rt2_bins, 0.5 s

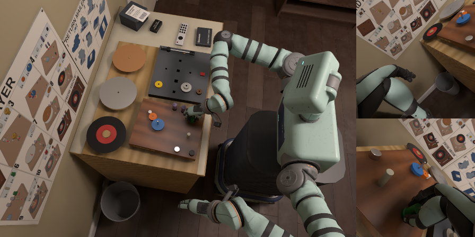R 482 -17 79, 0 0 -100, 100 1 0, 16, tips 14 24 105, 20 52 105, 5 52 105. L 430 359 192, 0 0 -100, -100 0 0, 81, tips 13 10 103, 18 -89 104, 3 -90 105. Base. Camera 521 422 1095, 2 -39 -92, -99 -16 4

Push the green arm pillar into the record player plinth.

0 128 128 129 128 128 128 196 129 120 130 128 132 129 128 133 130 128 128 128 128 128 128 0 128 128 128 128 128 128 128 128 128 128 128 128
